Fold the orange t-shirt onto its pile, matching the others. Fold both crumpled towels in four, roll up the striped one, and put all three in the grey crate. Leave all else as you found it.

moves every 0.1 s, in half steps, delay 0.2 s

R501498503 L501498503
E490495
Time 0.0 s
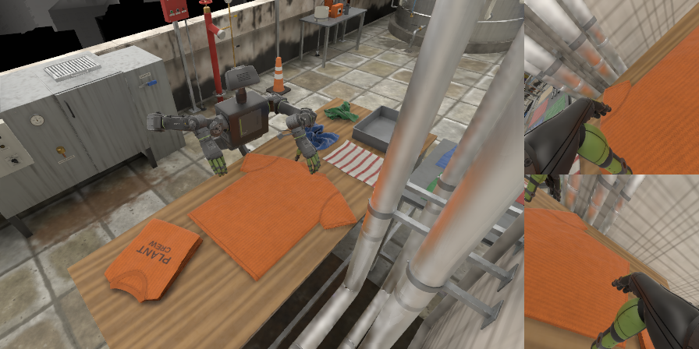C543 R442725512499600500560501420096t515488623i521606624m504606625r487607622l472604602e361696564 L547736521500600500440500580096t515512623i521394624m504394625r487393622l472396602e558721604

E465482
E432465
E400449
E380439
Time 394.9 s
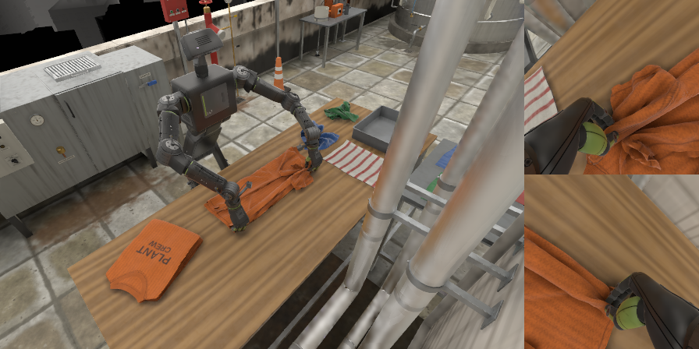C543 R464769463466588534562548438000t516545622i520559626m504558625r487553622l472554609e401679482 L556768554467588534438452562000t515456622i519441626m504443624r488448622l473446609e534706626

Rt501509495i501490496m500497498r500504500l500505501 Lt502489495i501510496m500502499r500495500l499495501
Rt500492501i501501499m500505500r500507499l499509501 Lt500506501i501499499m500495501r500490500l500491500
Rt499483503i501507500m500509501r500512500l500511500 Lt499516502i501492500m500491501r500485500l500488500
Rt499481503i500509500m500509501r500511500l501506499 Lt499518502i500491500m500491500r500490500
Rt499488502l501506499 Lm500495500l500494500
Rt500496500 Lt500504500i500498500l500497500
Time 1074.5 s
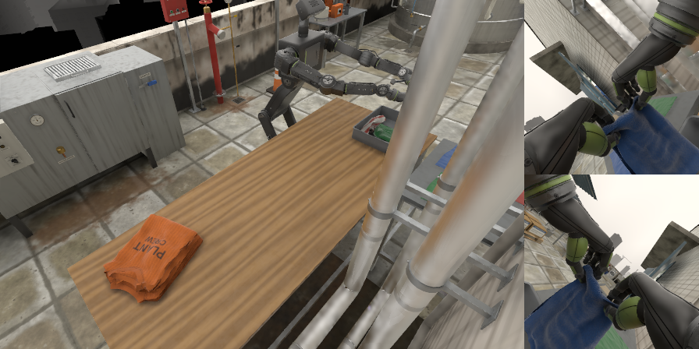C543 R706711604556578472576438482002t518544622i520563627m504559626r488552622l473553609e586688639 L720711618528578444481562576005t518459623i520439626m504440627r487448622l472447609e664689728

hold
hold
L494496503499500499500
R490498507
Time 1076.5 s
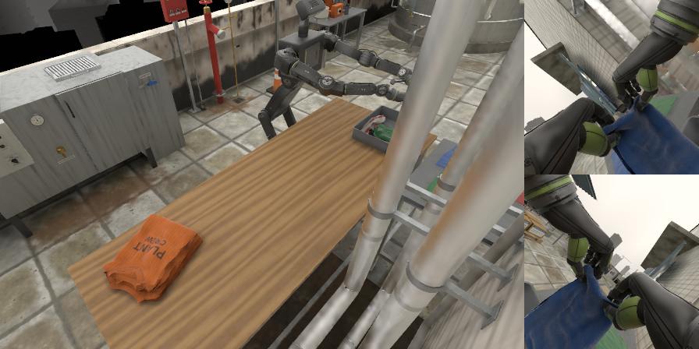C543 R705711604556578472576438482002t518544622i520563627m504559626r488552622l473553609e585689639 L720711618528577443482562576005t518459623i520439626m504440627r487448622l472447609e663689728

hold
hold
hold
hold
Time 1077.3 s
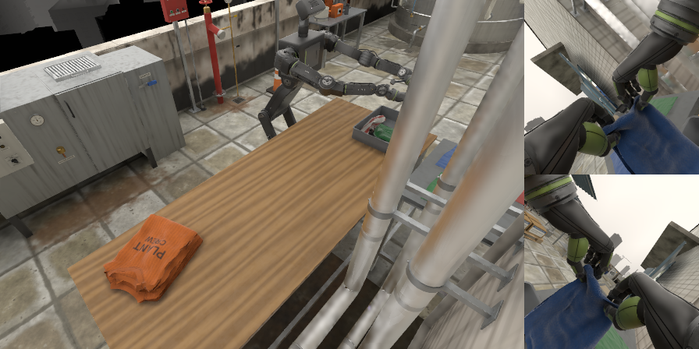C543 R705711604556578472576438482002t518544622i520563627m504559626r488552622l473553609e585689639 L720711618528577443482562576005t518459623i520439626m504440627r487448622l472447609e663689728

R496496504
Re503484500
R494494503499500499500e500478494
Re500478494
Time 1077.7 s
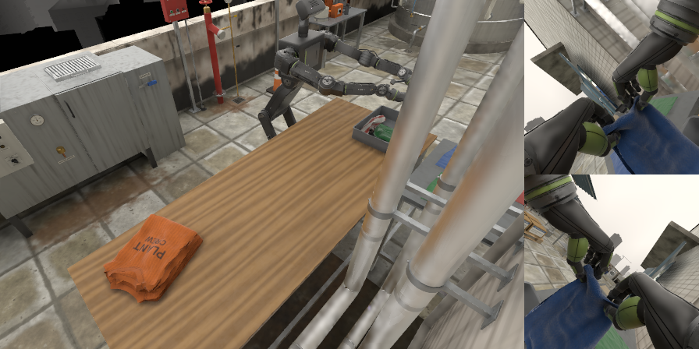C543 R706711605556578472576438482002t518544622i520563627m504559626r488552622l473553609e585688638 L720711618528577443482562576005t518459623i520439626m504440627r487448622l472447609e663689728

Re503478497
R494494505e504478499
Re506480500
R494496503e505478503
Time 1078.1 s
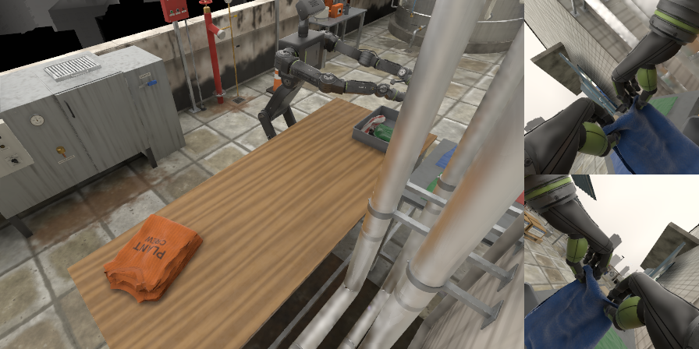C543 R706711604557577472576438482002t518544622i520563627m504559626r488552622l473553609e585684637 L720711618528577443482562576005t518459623i520439626m504440627r487448622l472447609e663689728

R497500497499500499500e516486512 L500494500499500499500
R505500490496502496500e525498531 L506498492496500496500
R508502491493502493500e530510540 L508504488493500493500
R505512493492500491500e531520547 L508510491492498491500
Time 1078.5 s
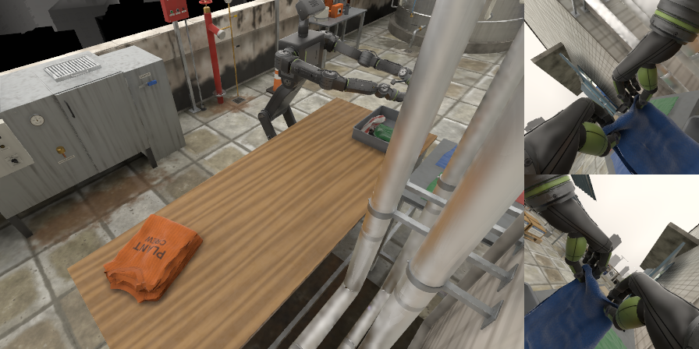C543 R706712603557577471576437482002t518544622i520563627m504559626r488552622l473553609e586680637 L721711618529577443482563576005t518459623i520439626m504440627r487448622l472447609e663689727

R500518494492500491500e536524562 L507512496492498491500e466478453
R494522503495500497500e521522538 L494522503e479494473
R487528512501500501500e492520497 L482528510503502500500e499522511
R478532517505500506500 L482526522507500505500e519540539
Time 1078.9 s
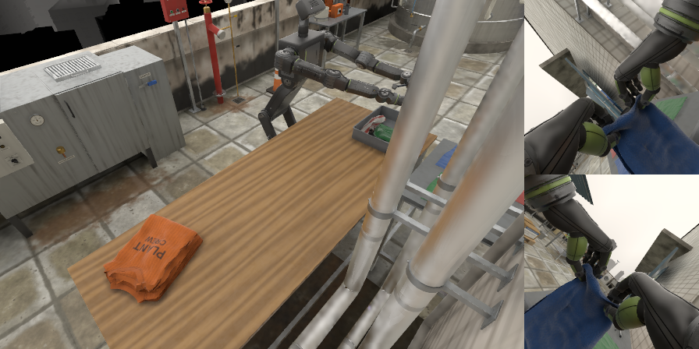C543 R709716601561572468573433486002t518544622i520563627m504559626r488552622l473553609e593684648 L724715615533572439485568572004t518459623i520439626m504440627r487448622l472447609e655687717

R473524524507500507500 L474520525508500506500t499489496i500512496
R469518525508500506500 L470520527508500506500t499488496i500513496
R469522525509500508500 L470520527508500509500t499484494i500514495m501508496
R473524524509500510500 L470520527509500510500t499481492i499516494m501509495
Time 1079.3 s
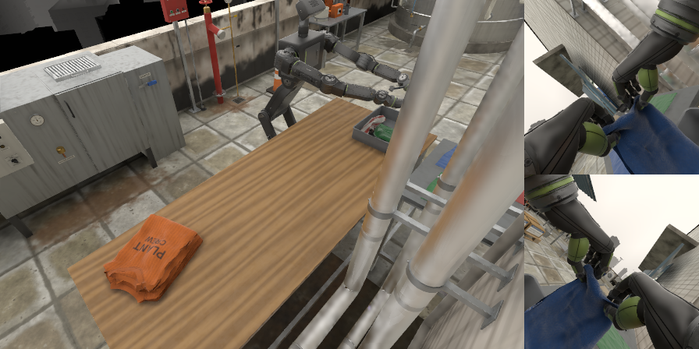C543 R706721604558576470575436483002t518544622i520563627m504559626r488552622l473553609e587688641 L721721618530576443483563575005t518459623i521439626m504440627r487448622l472447609e660694725

R476524524509500510500 L473522524508500509500t500479490i499518493m501510495
R476524524509500508500 L475522523508500509500t500476489i499519493m500511495
R476524521509500508500 L473522521509500510500t500475488i499520492
R478524520508500509500 L475522523509500510500t500476489i498519493
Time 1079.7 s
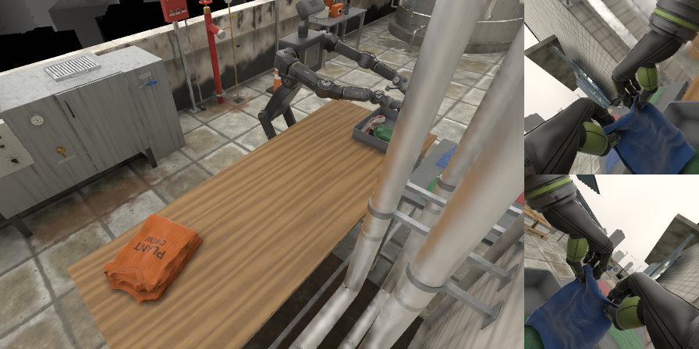C543 R700727610552582476580443478002t518544622i520563627m504559626r488552622l473553609e580692634 L715727624524582448479557580004t519459623i522439626m504440626r487448622l472447609e666695735

R478524520508500509500 L476522521508500509500t500480491i498517494m501510496
R479526521509500508500 L476524521508500509500t499488496i499513496m501507497r500501500
R479526519508500509500 L475524520508500509500t499489496i500512496
R479526519508500509500 L478524520508500509500
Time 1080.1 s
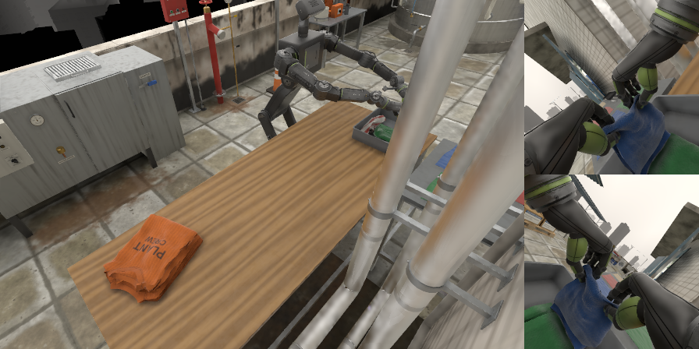C543 R696733614547587482583450475002t518544622i520563627m504559626r488552622l473553609e577694632 L711733628518587454475550583004t518459623i520439627m503441626r487448622l472447609e668696740

R478526520509500508500 L478524520508500509500l500501500
R479526521509500508500 L478524520509500508500
R478524520508500509500 L476524521509500508500
R478522520508500509500 L476522521508500506500
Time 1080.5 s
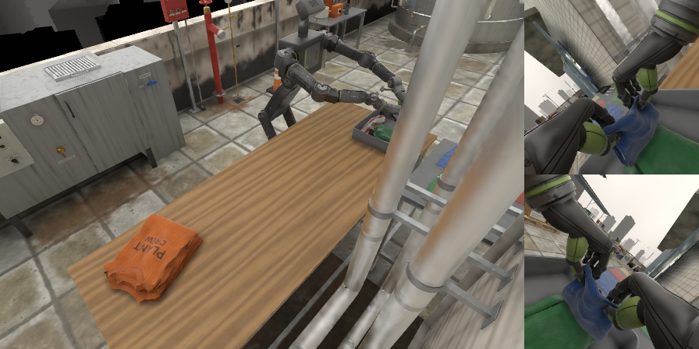C543 R692740618541590488586457472002t518543622i520562627m504559626r488552622l473553609e575696631 L707740632513591459472542586005t518460624i520440626m503441626r487449622l472447609e668697743

R476522521508500509500 L476522521507500507500
R477522523508500509500 L476520521508500509500
R476522521509500508500 L476522521508500509500
R476522521509500508500 L476520521509500508500
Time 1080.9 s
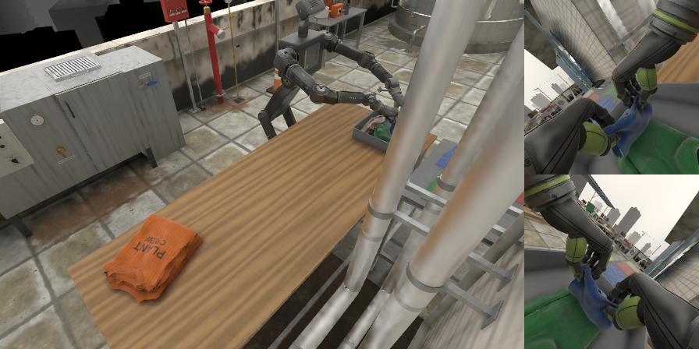C543 R687745623535594493588465469002t518543622i520562627m504559626r488552622l473553609e573697630 L702745637507593465469535588005t518460624i520440626m503441626r487449622l472448609e669699747

R478522520508500509500 L476520521509500508500e502498509
R477522523508500509500 L476520521508500509500
R476522521508500509500 L476522521508502509500
R476522521508500506500 L476522521508502509500
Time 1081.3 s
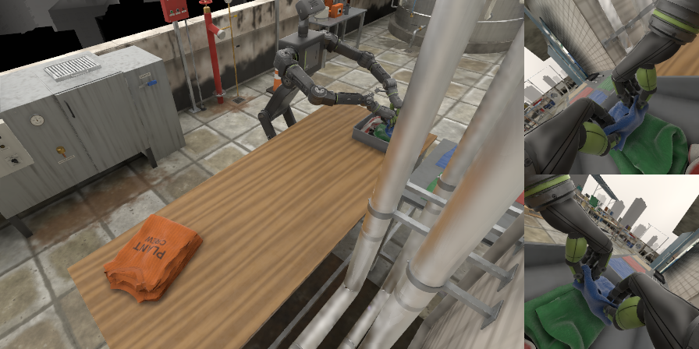C543 R682751627529596499590472467002t518543622i520562626m504558626r488552622l473553609e571699629 L697751641501596471467528590005t518460624i520440626m503441626r487449622l472448609e669699750

R478522520508500506500 L476522521508500506500
R478522520508500509500 L476522521508500506500
R476522521508500509500 L476522521508500509500
R479520519507500507500 L481518517507500507500
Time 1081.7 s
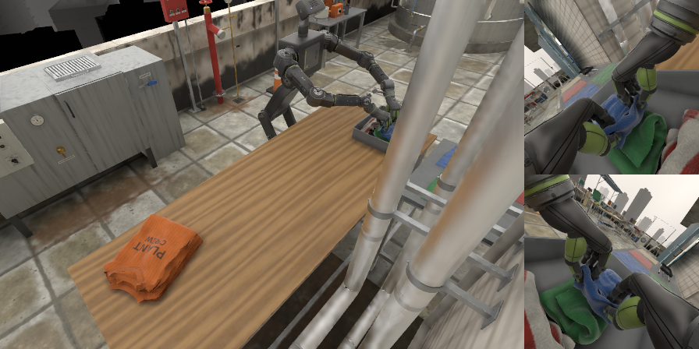C543 R678756632523597505592480466002t518543623i520562626m504558626r488552622l473553609e569701628 L693756646496597477466520592005t518461624i520440626m503441626r487449622l472448609e670701752

R486514515505500506500 L485514513504500504500
R491506508 L490506509503500503500
hold
R496500501
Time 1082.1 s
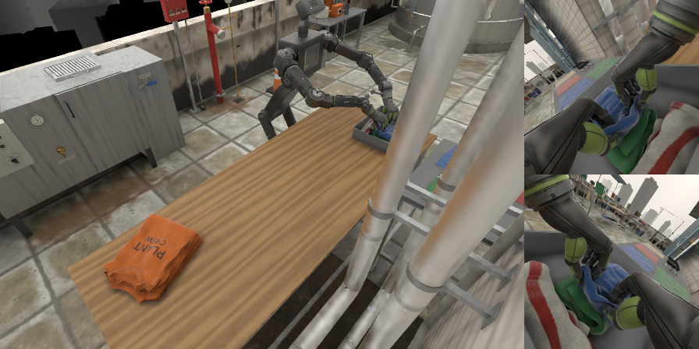C543 R675760635519598508593485465002t518543623i520562626m504558626r488552622l473553609e568703628 L690760649491598480465516592005t518461624i520440626m503442626r487449622l472448609e669702754

hold
hold
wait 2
R500496497
hold
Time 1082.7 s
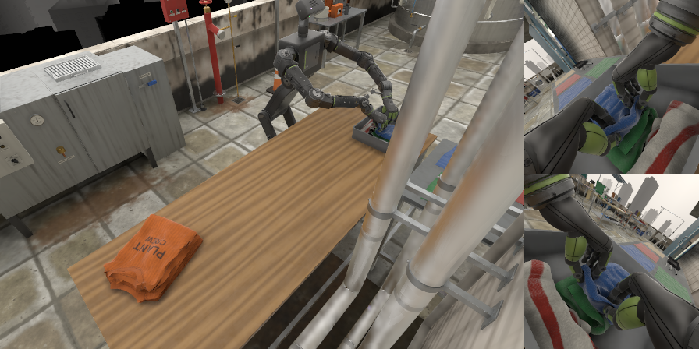C543 R675760635519598508593485465002t518543623i520562626m504558626r488552622l473553609e568703628 L690760649491598480465516592005t518461624i520440626m503442626r487449622l472448609e669702754

hold
R497498503 L496498501
Rt500521490i500481493m501492496r500501500l499501500 Lt498489496i500509497m501505498r500499500l500498500
R496498504503500500500t499507497i500490497m501497498r500506500l499506500 L494498503503500500500t498497498i500504498m501501499r500494500l500494500
R497498503508500506500t497493501i500498499m500503499r500507499l500507500 L497498503508500506500t497505500i501498499m500497499r501493499l500492500
R499496499512500513500t496489502i499501499m500504500r500507499l500508500 L499496499513500512500t497507500i500497499m500496499r501493499l500490500
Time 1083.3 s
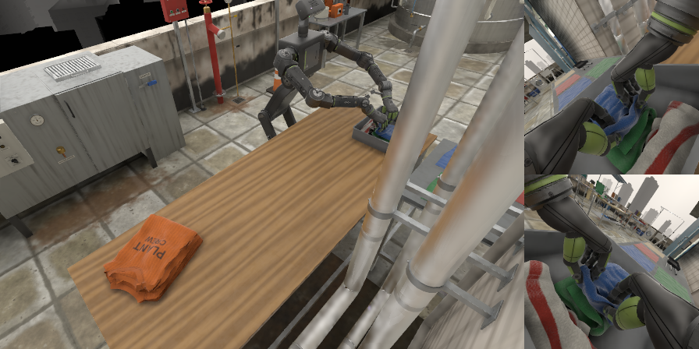C543 R675760635519598508593485465003t518543623i521562626m504558626r488552622l473554609e568703628 L690760649491598480465516592005t518461624i520440626m504442626r487449622l472447609e669702754

R499494499515500516500t496489501i500502499m500504500r500507500l500507500 L497494500516500515500t497506501i500497500m500496500r500492500
R497494503516500515500t497490500i500504499m500504500r500507501l500507500 L496494501515500516500t498507500i500496500m500495500r500492501l500493500
R494494505516500515500t499494500i500503500 L496494504515500516500t499504500m500497500l500496500
R494494505516500515500i500504500m500504500r500505500l500505500 L494492505516500515500t500504500i500497500m500496500r500495500l500496500
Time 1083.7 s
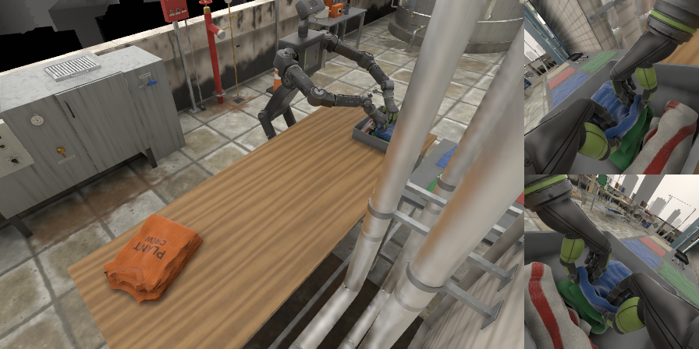C543 R674760635510598518593497464017t515530624i521563625m504563626r488562621l472564609e572700630 L689760650482598490464503593017t515469625i521437625m504437625r488438621l472436609e669700748

R491494505516500515500t501499500r500503500l500503500 L494492505516500515500t500502500i500498500
R491494508517500517500t501499500i500503500m500503500r500503500l500503500 L491494505517500517500t500502500i500497500m500497500r500497500l500497500
R490494507517500517500r500502500 L491494508517500517500
R490494509516500515500t500497500i500503500m500503500r500503500l500503500 L490492509516500515500t500503500i500497500m500497500r500497500l500497500
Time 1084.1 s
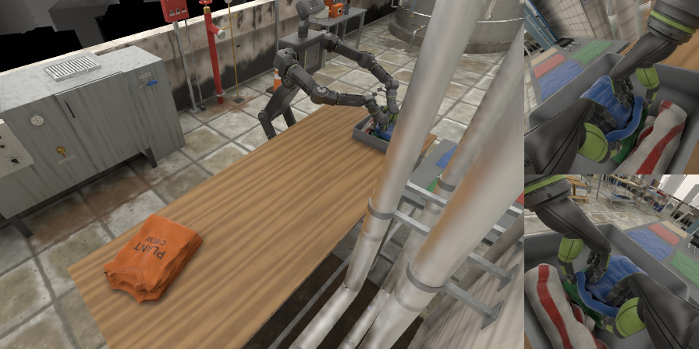C543 R673759636498595530593513465026t515526624i521567625m504567625r488568622l472570609e576698633 L688759651470595502465487593026t515474625i521433625m504433625r488432621l472431609e667698742

R488492511515500516500m500502500 L488492511516500515500
R485490513515500516500i500502500m500502500r500502500 L485492513516500515500i500498500l500498500
R482490516515500514500 L484490515515500514500
R481490517512500511500t500499500l500501500 L482488516512500511500r500499500l500499500
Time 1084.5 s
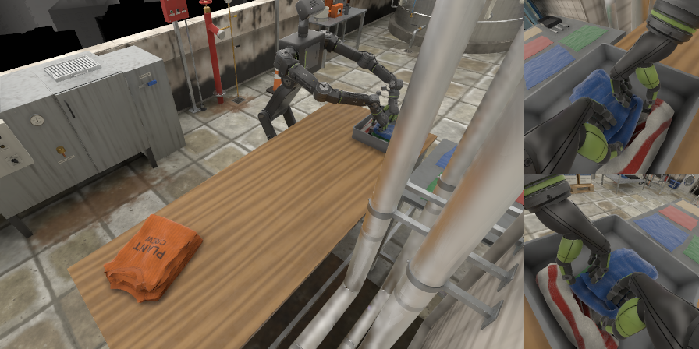C543 R671758639486590542590529468032t515524624i521570625m504571625r488571622l472573609e581696637 L686758653458590513467471590031t514476624i521430625m504430625r488429621l472428609e666696736

R481486517509500510500 L481486517511500509500t501501500
R482484516509500510500 L483484517511500509500t501500500r499500500
R487480512 L488480511504500504500r500501500
R491476508499500499500t500501500r500497500l500497500 L490476507499500499500t500498500i500501500l500501500e511488512
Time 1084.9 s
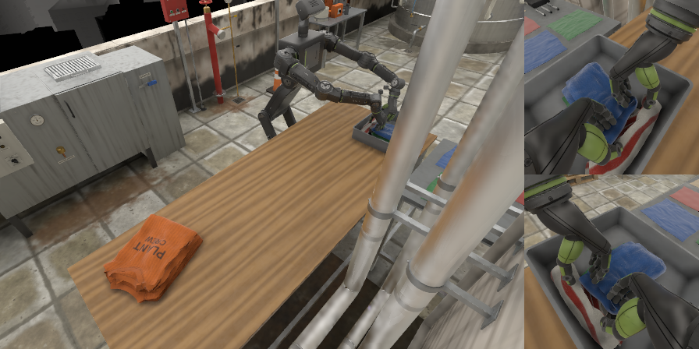C543 R667756642478584549587539471033t515523624i521571625m504571625r488571622l472573609e581696637 L682755657451584521470460587033t515477624i521429625m504429625r488428621l472427609e666694735

R493472504495502494500t501505500i500498500m500498500r500494500l500494500e486488478 L493472507496500496500t500499500m500501500e514486519
R493468504495500494500t501500500i500501500m500499500r500498500l500498500 L494470505495500494500t500499500m501500500r500501500
R494468503495500494500t500504500i500498500m500498500r500497500l501497500 L496468504495500494500m500501500
R494470503493502495500t500499500i500500501m500499500r500503500l501503500 L496470504495500494500
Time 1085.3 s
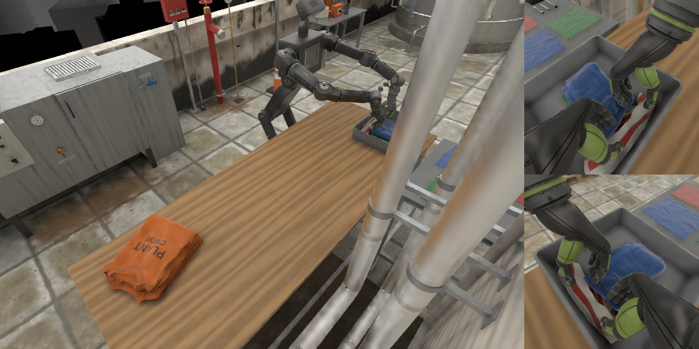C543 R666751644480585549587538470030t515525624i521570625m504570625r488567622l472569609e578693632 L681750658451585521470461587031t515476624i521430625m504430625r488429621l472427609e669692740

R494470500492502494500i500499500l500503500 L498470504493498493500
R494472500491504492500t500498500m500501500 L498472504493496490500
R495474497489504494500 L501472504492496488500
R493472495489504494500m500501500 L501472504492496488500i500501500
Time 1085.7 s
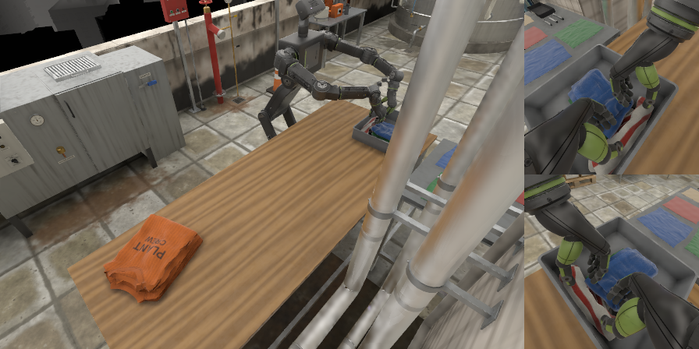C543 R666745643484588544589532467029t515525624i521569625m504569625r487570622l472572609e574691628 L681744658456588516467467588030t515476624i521430625m504430625r488430621l472428609e671690745

R493472495488504492500m500499500 L504472504492494488500
R492474494488504492500m500499500 L507474507493494490500
R492474491491504492500 L508474509493496490500
R491474487491504492500 L508474506492496488500
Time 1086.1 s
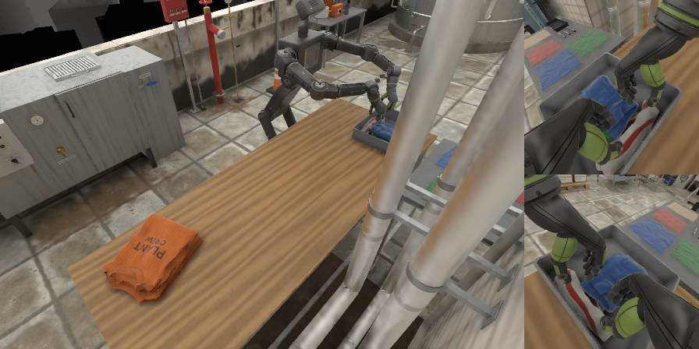C543 R665740642489592537589525462030t515524624i521569625m504570625r487570622l472572609e571689626 L682740659463592510462475589030t515476624i521431625m504430625r488430621l472428609e673688750

R491474487488504492500 L511474506492496488500
R491474487488504492500t500501500l500499500 L512474508492496488500m500501500l500501500e506486516
R491474484489504494500 L515474508492496488500e506482519
R491476484491504492500 L514478506493496490500e504490513
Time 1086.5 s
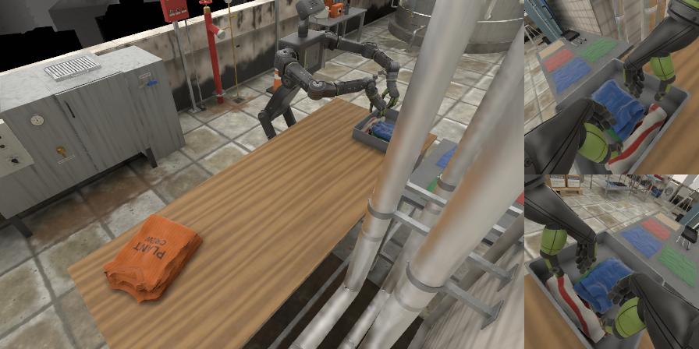C543 R664735639496596529589517457030t515524624i521569625m504569625r487570622l472572609e568687622 L685735660471596504457483589030t515476624i521431625m504430625r488430621l472428609e675686755

R493484490493504495500 L507486505
L501494501499500499500
R499498501500500500500 L497498500499500499500
hold
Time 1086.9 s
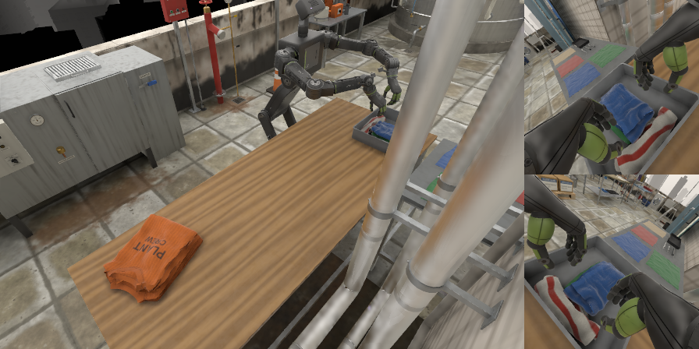C543 R663730636502597522588509453029t515525624i521569625m504569625r487570622l472571609e565684620 L688730661477597499454490588029t515476624i521431625m504431625r488430621l472428609e676684759

hold
R482496500t500498500i500501500m500501500r500501500l500502500 L494496511500498500500t500501500i500499500m500498500r500499500l500499500
R466494498497502500500t500495500i500504500m500504500r500504500l500504500e475492484 L489492521500496497500t500504500i500496500m500495500r500496500l500496500
R449490497494504500500 L483490532500496494500m500496500
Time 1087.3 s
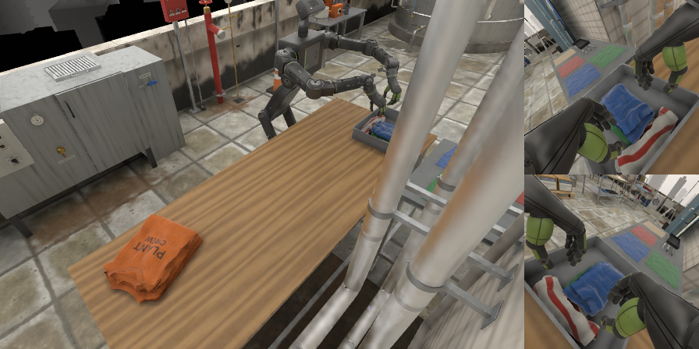C543 R663731636501597522588509454029t515525624i521569625m504569625r487570622l472571609e565685620 L688731661478597499454491588029t515476624i521431625m504431625r488430621l472428609e676684759

R438488499494506500500t500494500i500505500m500506500r500505500l500505500 L478488538499496493500t500505500i500495500m500495500r500495500l500495500
R432488499494506500500i500504500m500504500 L478486544499494493500t500504500i500496500l500496500
R434488498494506500500t500495500i500505500m500505500r500505500l500505500 L478488544500494494500t500505500i500495500m500495500r500495500l500495500
R432488496494506500500 L479488543500494494500t500504500i500496500
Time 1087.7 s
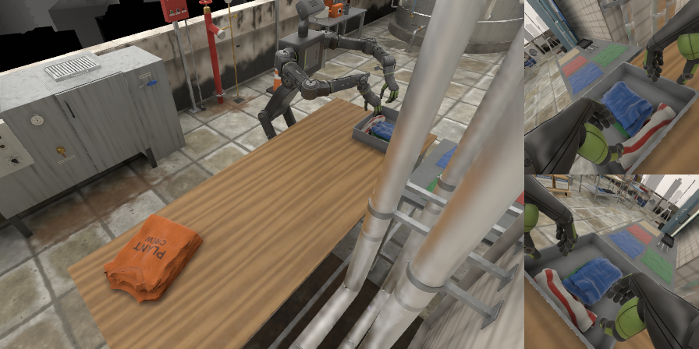C543 R653729635503598519587507451039t515520624i521573625m504574625r487574622l472576609e557683616 L685729667481598497451493587038t515480625i521427625m504426625r487426621l472424609e676683766

R432488496494504500500t500495500i500505500m500505500r500505500l500505500 L478488541499496496500t500505500i500495500m500495500r500495500l500496500
R434488498494504500500 L476488543499496496500t500504500l500496500
R434490498494506500500t500495500i500505500m500505500r500505500l501505500 L478488544499494493500t500505500i500496500m500495500r500495500l500495500
R434490498494506500500t500496500i500504500l501503500 L479488543499494493500t500504500i500496500r500496500l500496500e496486538
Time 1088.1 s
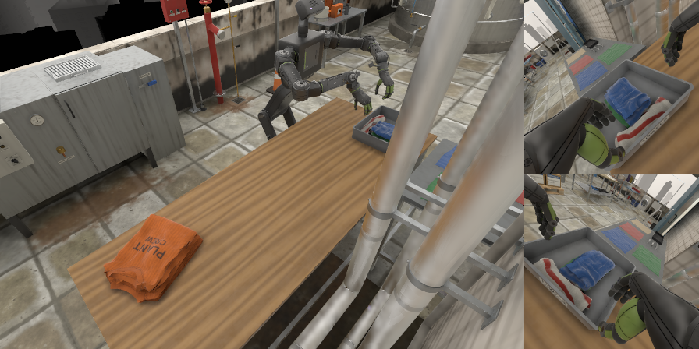C543 R639727634504599514585504447049t515515624i521579625m504579625r487580622l472582609e544682611 L681727676486599496447496584049t515485625i521421625m504421625r487420621l472419610e676682776

R432488499494506500500t500495500i500505500m500504500r500505500l500504500 L478488541500494494500t500505500i500495500m500495500r500495500l500496500
R434488498494506500500t500496500i500504500m500504500r500504500l501501500e447488494 L478488541500494494500t500504500i500496500m500496500r500496500l501499500
R434488498494504500500t500495500i500504500m500505500r500505500l500504499e446486497 L478488544500496494500t500505500i500495500m500495500r500495500l500496499
R434488498493504501500t500496500i500504500m500504500r500504500l500504499e444486497 L479488543500496494500t500504500i500496500m500496500r500496500
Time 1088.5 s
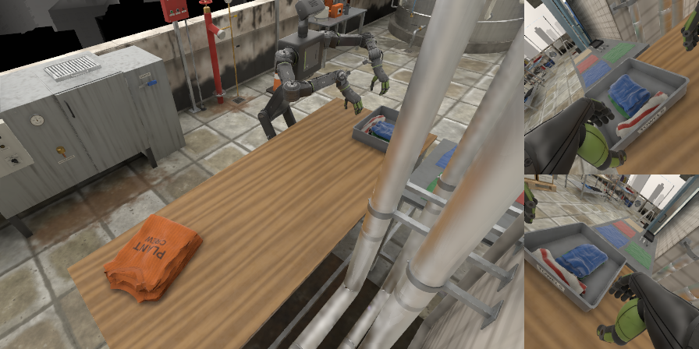C543 R623724633506599509582500442062t515508624i521586625m504585625r487586622l472588609e529681609 L676724687491599495442499582062t515491625i521415625m504415625r487414622l472411609e675679787

R434490498493506501500t500495500i500505500m500505500r500504500l500503499 L479490543499494493500t500506500i500495500m500495500r500495500l500494498
R434488498494506500500t500496500i500504500m500504500r500504500l500504499 L479488543499494493500i500496500
R435488499496506501500t500495500i500504500m500504500r500504500l500504498 L479488543500494494500t500504500i500496500m500496500r500496500l500497499
R448490498496504501500t500497500 L482490534500496497500l500498499
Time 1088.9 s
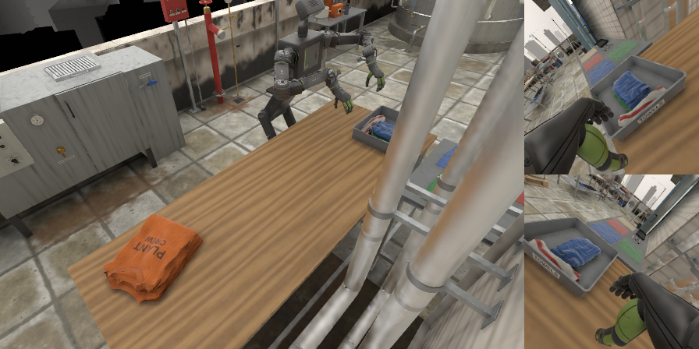C543 R610723633507600504580497440071t515504624i521590625m504590625r487591622l473592608e520679608 L673722695496600494439502579072t515496625i521410625m504410625r487409622l472408608e673678793

R463492498497502500500 L487494525500498497500
R480496499 L494496514
hold
L500498500500500500500
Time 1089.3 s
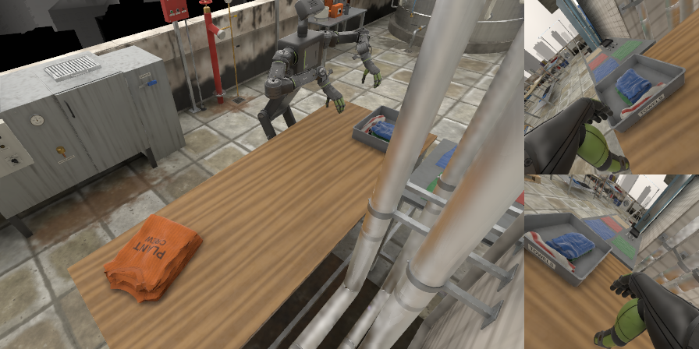C543 R598721632507600500578495437080t515499624i521594625m504594625r487594622l473595606e508677610 L669721703500600493437505577079t515500625i521406625m504406625r487405622l473406607e671677800

hold
hold
L496498501
hold
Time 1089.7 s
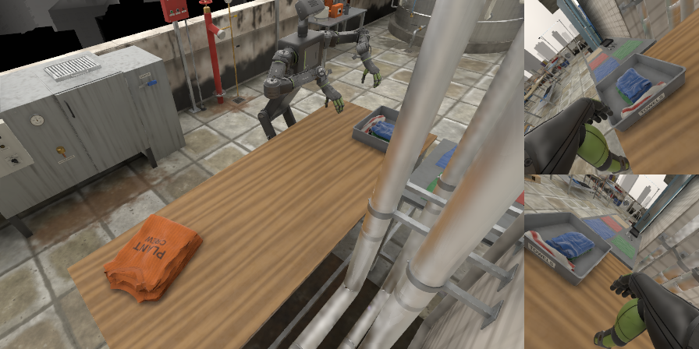C543 R598721632507600501578495437080t515499624i521594625m504594625r487595622l472595606e508677610 L669721703500600494437505577079t515500625i521406625m504406625r487405622l473406608e671677800

hold
hold
hold
hold
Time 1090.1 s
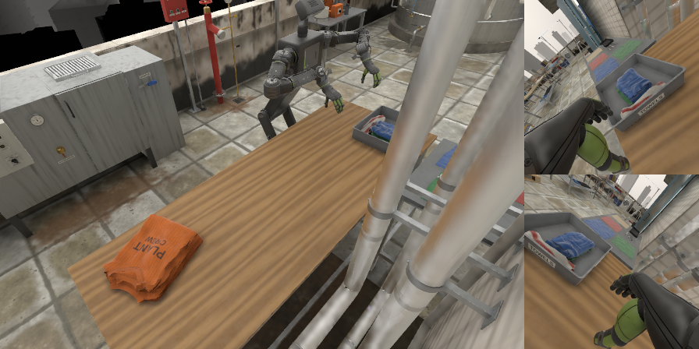C543 R598721632507600501578495437080t515499624i521594625m504594625r487595622l472595606e508677610 L669721703500600494437505577079t515500625i521406625m504406625r487405622l473406608e671677800

hold
hold
hold
hold
